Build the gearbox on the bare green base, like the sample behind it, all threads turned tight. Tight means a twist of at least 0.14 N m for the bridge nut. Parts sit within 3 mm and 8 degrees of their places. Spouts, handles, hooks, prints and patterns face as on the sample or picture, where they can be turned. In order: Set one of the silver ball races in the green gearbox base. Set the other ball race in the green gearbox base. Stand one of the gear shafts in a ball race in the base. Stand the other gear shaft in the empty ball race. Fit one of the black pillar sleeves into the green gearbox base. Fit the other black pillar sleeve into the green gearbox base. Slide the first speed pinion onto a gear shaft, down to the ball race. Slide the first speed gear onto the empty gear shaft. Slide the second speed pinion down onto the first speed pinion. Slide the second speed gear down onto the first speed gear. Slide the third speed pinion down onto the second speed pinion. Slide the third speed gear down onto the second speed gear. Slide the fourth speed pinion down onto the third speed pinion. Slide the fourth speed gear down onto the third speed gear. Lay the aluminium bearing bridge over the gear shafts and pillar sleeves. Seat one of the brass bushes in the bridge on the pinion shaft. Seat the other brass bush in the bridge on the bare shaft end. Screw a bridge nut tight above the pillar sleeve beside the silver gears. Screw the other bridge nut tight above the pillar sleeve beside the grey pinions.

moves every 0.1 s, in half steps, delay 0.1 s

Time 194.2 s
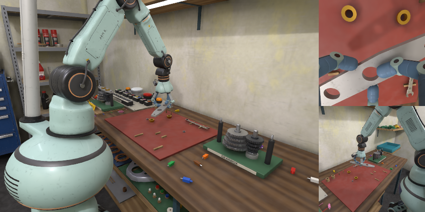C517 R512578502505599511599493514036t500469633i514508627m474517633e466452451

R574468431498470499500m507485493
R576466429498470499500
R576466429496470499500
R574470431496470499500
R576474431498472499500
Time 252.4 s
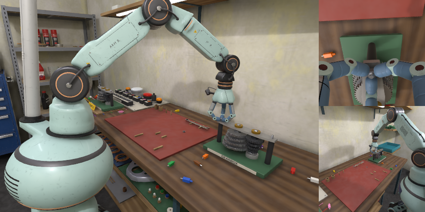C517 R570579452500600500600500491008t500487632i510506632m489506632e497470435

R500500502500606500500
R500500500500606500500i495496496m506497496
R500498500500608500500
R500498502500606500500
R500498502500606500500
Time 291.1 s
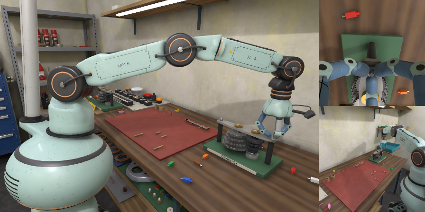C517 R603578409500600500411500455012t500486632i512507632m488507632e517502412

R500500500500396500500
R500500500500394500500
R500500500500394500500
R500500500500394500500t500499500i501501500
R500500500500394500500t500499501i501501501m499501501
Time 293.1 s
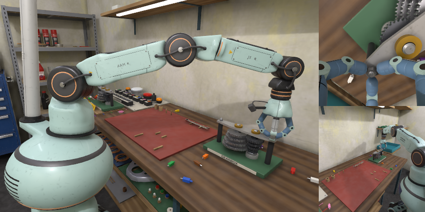C517 R603578409500600500533500594017t500483633i515508633m486509632e517502412

R500500500500394500500
R500500500500394500500
R500500500500402500500
R500500500500440500500
R500500500500480500500
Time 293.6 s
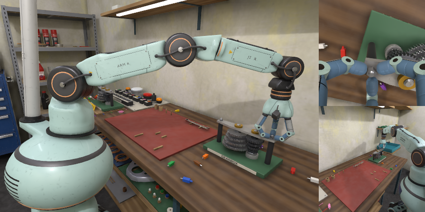C517 R603578409500600500441500581017t500483633i515508633m486509632e517502412

hold
hold
R500500500500502500500t500505500i496498500m504497500
R500502500500512500500
R500502500500548500500t500505500i495498500
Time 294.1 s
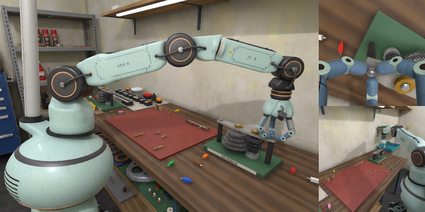C517 R603578409500600500441500581013t500486633i513507633m487508633e517502412

R500500500500586500500t500500499i499500499m500500499
R500500500500602500500t500502498i497498497m503498497
R500502500500606500500t500504496i494497495m506497495
R500500500500606500500i494496495m506496495
R500498500500606500500i494497496m505496496
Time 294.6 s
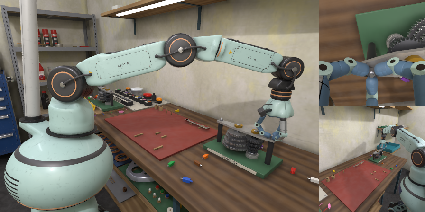C517 R604579409500600500521500598009t500487632i511506632m489507631e517502412

R500498500500606500500
R500500500500606500500t500504498m505497497
R500500500502606500500
R500498500502606500500
R500498500500608500500
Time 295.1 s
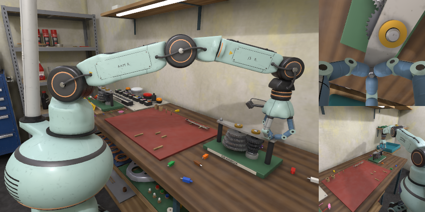C517 R604579409500600500593500536009t500487632i511506631m489506631e518503412

R500500500500608500500
R500500500500606500500
R500498500500604500500
R500498500500606500500
R500498500500606498500
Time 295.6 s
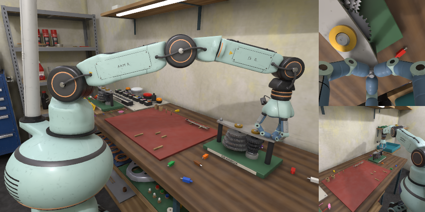C517 R604579409500600500574500432009t500487632i511506632m489506632e518503412

R500500500500606498500
R500498500500606500500
R500498500502606500500
R500500500502606500500
R500498500500606500500
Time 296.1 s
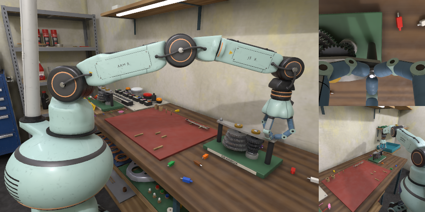C517 R604579409500600501482501402009t500487632i511506632m489506632e517502412

R500498500500606500500
R500500500500606500500
R500500500500606500500
R500498500500606500500
R500498500500598500500t500504497i495497497m505496496
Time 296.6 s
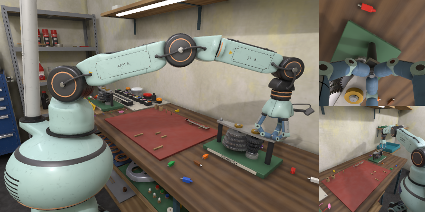C517 R604579409500600500407500462009t500488632i511506632m489506632e517502412

R500498500500562500500
R500498500500522500500
hold
R500500500
Rt500503498i496498497m504497497
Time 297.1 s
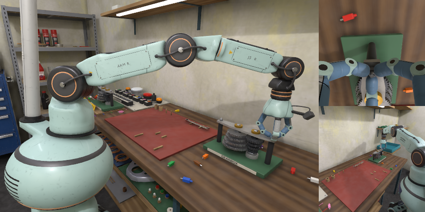C517 R604579409500600500401500489008t500488631i511506632m489506632e517502412

R500500500500498500500t500501499i499499499m501499499
R500500500500490500500t500499500i501501500m499501500
R500500500500452500500t500497500i503502500m497502500
R500500500500414500500t500497500
R500500500500398500500
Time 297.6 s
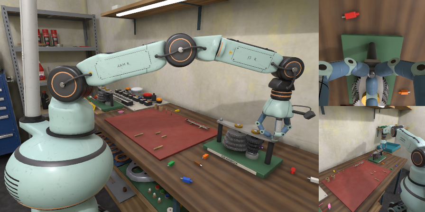C517 R604579409500600500406500465013t500486632i512508632m487507632e517502412

R500500500500394500500
R500500500500394500500t500499501m499500501
R500500500500394500500t500499501i501500501
R500500500500392500500
R500500500500392500500
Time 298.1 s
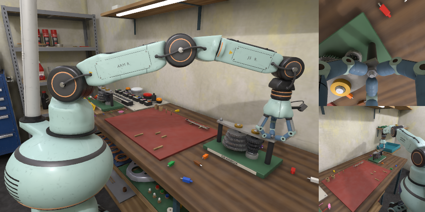C517 R604579409500600500479500402017t500484632i514508632m486508632e517502412

R500500500500394500500
R500500500500396500500m500501500
R500500500500396500500
R500500500500394500500
R500500500500394500500
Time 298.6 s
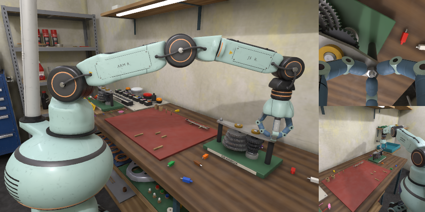C517 R604579409500600500571500429017t500483633i514508633m486509633e517503412

R500500500500394500500
R500500500500394500500
R500500500500394500500
R500500500498396500500
R500500500498394500500
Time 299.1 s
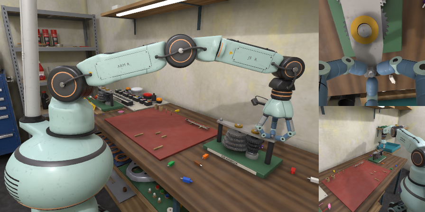C517 R604579409500600500598500522017t500483633i514508633m486509633e518503412

R500500500500394500500
R500500500500396500500
R500500500500394500500
R500500500500394500500
R500500500500394500500
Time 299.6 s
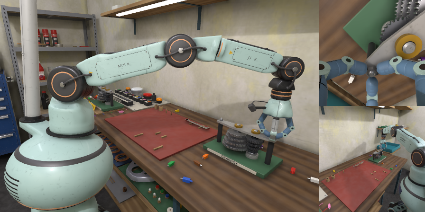C517 R604579409500600500525500597017t500483633i514508633m486509633e518503412

R500500500500394500500
R500500500500394500500
R500500500498402500500
R500500500498438500500
R500500500500478500500
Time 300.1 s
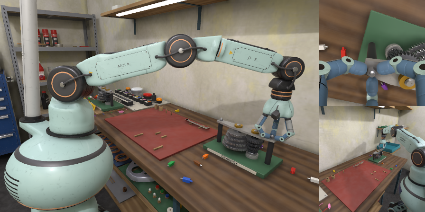C517 R604579409500600500444500583017t500483633i514508633m486509633e518503412

hold
R500500500
Rt500505500i495497500m504497500
R500502500500502500500
R500502500500510500500t500505500m504497500
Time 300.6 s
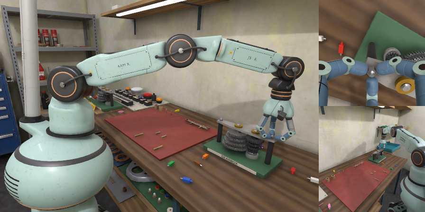C517 R604579409500600500442500582010t500487633i512507633m488507633e518503412

R500502500500546500500t500500499i499499498m501500499
R500502500500586500500t500502498i496498496m503498497
R500502500500602500500t500503497i494497495m505497496
R500500500500606500500t500504497
R500500500500606500500i493497496
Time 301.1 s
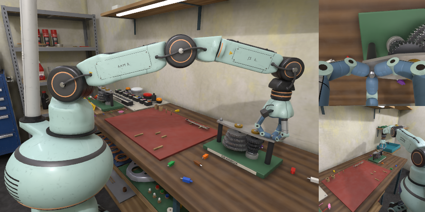C517 R604579409500600500511500599009t500487632i511506632m489506632e518503412

R500500500500606500500m505497496
R500500500500606500500t500504498
R500498500500606498500
R500498500500606498500m505497497
R500498500502604500500
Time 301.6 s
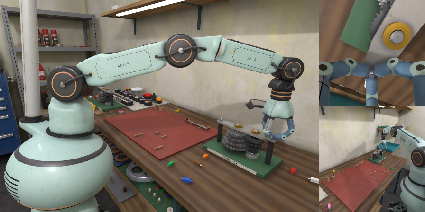C517 R604579409500600500590500544009t500488632i511506632m489506631e517502412

R500500500502606500500
R500500500500606500500
R500498500500606500500
R500500500500606500500
R500500500502606500500
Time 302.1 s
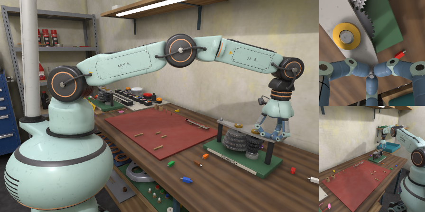C517 R604579409500600500580500440009t500488632i510506632m489506632e518503412

R500500500502606500500
R500498500500606500500
R500500500500604500500
R500500500500606500500
R500498500500606500500
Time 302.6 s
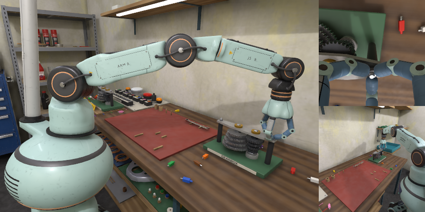C517 R604579409500600500492500400008t500488632i510506632m489506632e517503412

R500500500500606500500
R500500500500606500500t500504497i495496496
R500498500500606500500
R500500500500606500500
R500500500500606498500
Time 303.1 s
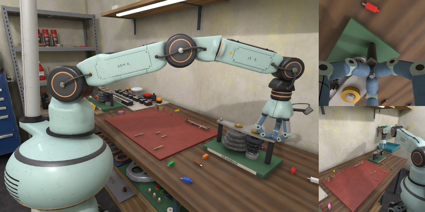C517 R604579409500600500411500454008t500488631i511506632m489506632e517503412

R500498500500598500500
R500498500500560500500
R500500500500522500500
Rt500503498i495497497m504497497
Rt500502499i496498498m503497498
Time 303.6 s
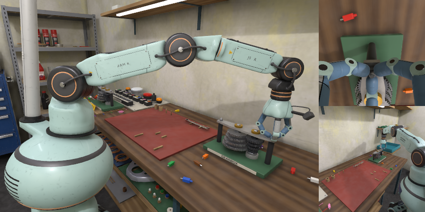C517 R603579409500600500401500489009t500487632i511506632m489506632e517502412

Ri497498498m502498498
R500498500500498500500t500501499i499499499m501499499
R500498500500488500500t500499500i501500500m499501500
R500500500500452500500t500497500i503501500m498502500
R500500500500416500500m498502500
R500500500498398500500
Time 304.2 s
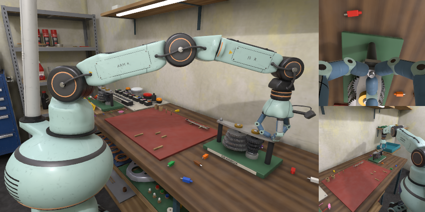C517 R603579409500600500415500447014t500485632i514507632m487508632e517502412

R500500500498394500500
R500500500500394500500t500499500i501501500m499500500
R500500500500396500500
R500500500500394500500i501501500
R500500500500392500500
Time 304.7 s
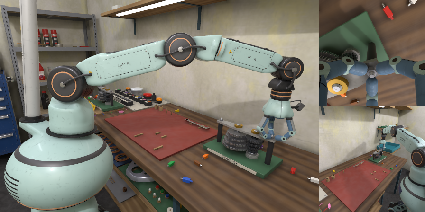C517 R603579409500600500499500400017t500484632i515508632m486508632e517502412

R500500500500394500500i500501500
R500500500500394500500
R500500500500396500500
R500500500500396500500
R500500500498394500500
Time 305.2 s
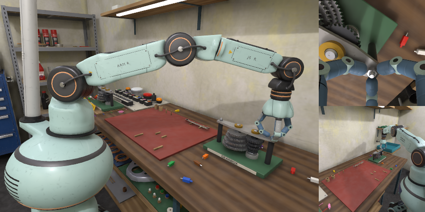C517 R604579409500600500578500438017t500484632i515508632m486508632e517502412

R500500500498394500500
R500500500500394502500
R500500500500394502500
R500502500500394500500
R500502500500396500500
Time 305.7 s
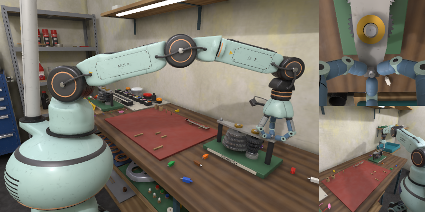C517 R604579409500600500591500542017t500484632i515508632m486508632e517503412

R500500500500394500500
R500500500498394500500
R500500500498394500500
R500500500500394500500
R500500500500394500500
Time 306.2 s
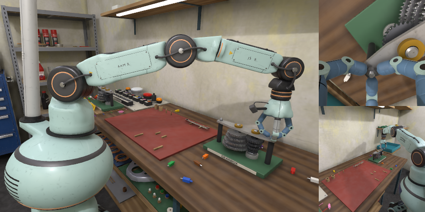C517 R604579409500600500514500599017t500484632i515508632m486508632e518503412

R500500500500394500500
R500500500500394500500
R500500500500402500500
R500500500500438500500
R500500500500478500500
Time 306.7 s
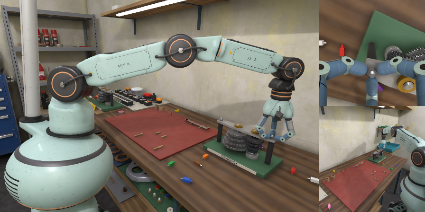C517 R604579409500600500441500580017t500484632i515508632m486508632e518503412

hold
hold
R500500500500502500500t500504500i496498500m504498500
R500500500500512500500
R500500500500548500500t500504500i496498500
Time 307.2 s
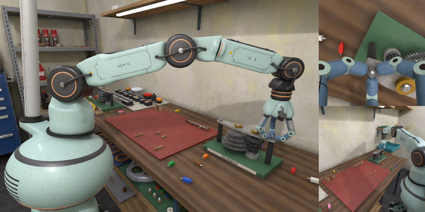C517 R604579409500600500443500582012t500486632i512507633m488507632e518503412

R500500500500586500500t500501501i499499500m503498500
R500500500500602500500t500501499i497498498m502498498
R500500500500606500500t500503498i495497496m504497496
R500500500500606500500t500504496i492496494m506496494
R500500500500606500500t500504497i493497495m506496496
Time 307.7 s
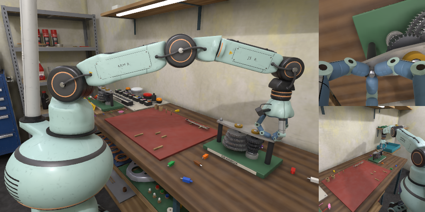C517 R604579409500600500531500595009t500487632i511506632m490506631e518503412

R500500500500606500500t500505498i493497496
R500500500500606500500t500505498
R500500500500606500500
R500500500502606500500i494496496
R500500500502604500500
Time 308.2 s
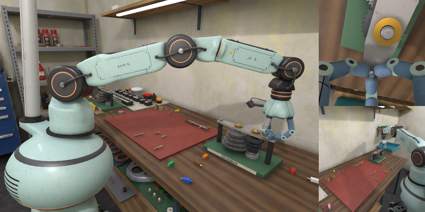C517 R604579409500600500599500515008t500488632i510506632m489506632e518503412

R500500500500606500500
R500500500500606500500
R500500500500606500500
R500500500500606500500
R500500500500606500500
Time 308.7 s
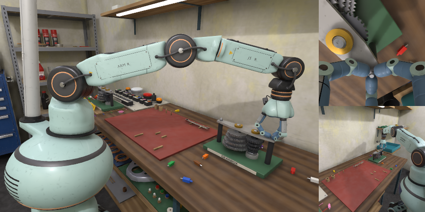C517 R604579409500600500566500425008t500488632i510506632m489506632e518503412

R500500500500606498500
R500500500500608498500
R500500500500606500500
R500500500502606500500
R500500500502608500500
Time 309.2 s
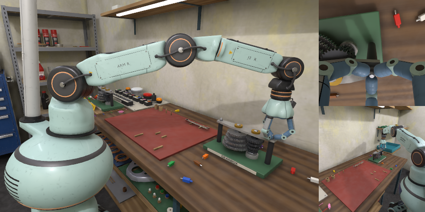C517 R603579409500600500472500404008t500488632i510506632m489506632e517502412

R500500500500606500500
R500500500500606500500
R500500502500606500500
R500500500500606500500
R500500500500598500500
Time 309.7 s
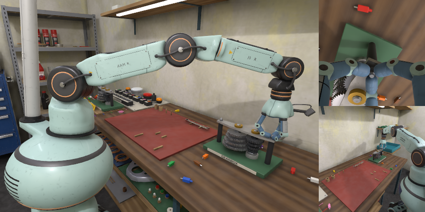C517 R603579409500600500407500462008t500488632i510506632m489506632e517502412

R500500500500562500500
R500500500500522500500
Rt500504497i495496497m507497496
hold
Ri496497498m505498497
R500502500500498500500t500501499i499499499m502499499
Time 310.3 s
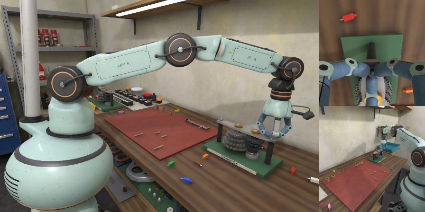C517 R603579409500600500401500489008t500488632i510506632m490506632e517502412

R500502500500488500500t500499500i501501500m499500500
R500502500500452500500t500496500i503502500m497502500
R500502500500416500500m496502500
R500500500500398500500t500497500m497502500
R500500500500394500500
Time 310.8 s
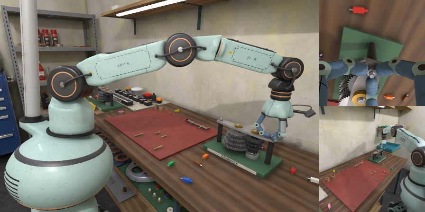C517 R603579409500600500421500439015t500484632i513508632m486507632e517502412

R500500500500394500500i501500500
R500500500500394500500i501500500
R500500500500394500500t500499501m500501500
R500500500500392500500i501500500
R500500500500392500500
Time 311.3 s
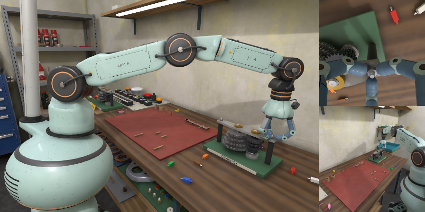C517 R603579409500600500509500400017t500483632i514508632m486508632e517502412

R500500500500394500500
R500500500500396500500
R500500500500396500500
R500500500500394500500
R500500500500394500500
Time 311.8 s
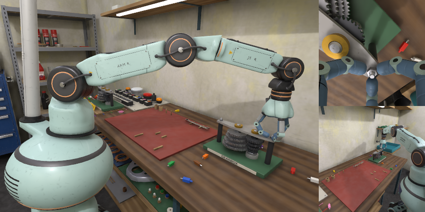C517 R603579409500600501593500463017t500483633i514508632m486509632e517502412

R500500500498394500500
R500500500498394500500
R500500500500394500500
R500500500500394500500
R500500500500394500500
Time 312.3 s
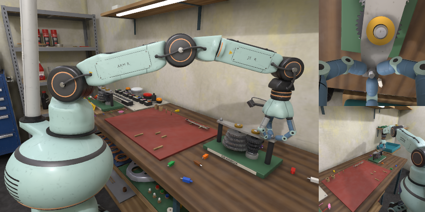C517 R603579409500600500586500550017t500483633i514508632m486509632e517502412

R500500500500394500500
R500500500500394500500
R500500500498394500500
R500500500498396500500
R500500500500396500500
